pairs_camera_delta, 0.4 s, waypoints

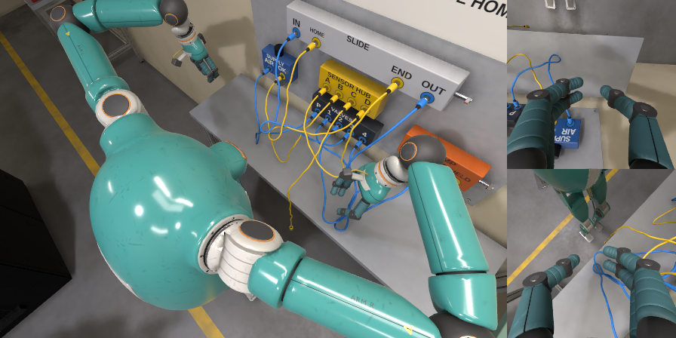R 218 80 680, -36 45 81, 2 -87 49, 34, tips 0 -26 146, 12 25 147, -12 25 146. L -155 -322 920, 23 40 89, -68 -59 44, 25, tips 0 22 145, 12 -20 146, -12 -21 146. Base. Camera 1675, -13 -49 -86

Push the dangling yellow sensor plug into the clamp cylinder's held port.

R: position x=+6 y=+70 z=+24 rotation rx=+3.2 ry=-1.9 rz=+16.8 grip=-1 thumb thumb_x=+0 thumb_y=+0 thumb_z=+0 index index_x=+0 index_y=+0 index_z=+0 middle middle_x=+0 middle_y=+0 middle_z=+0 | L: position x=+0 y=+0 z=+0 rotation rx=+0.0 ry=-0.1 rz=+0.0 grip=+1 thumb thumb_x=+0 thumb_y=+0 thumb_z=+0 index index_x=+0 index_y=+0 index_z=+0 middle middle_x=+0 middle_y=+0 middle_z=+0 | base forward=+0 left=+0 turn_left=+0.0
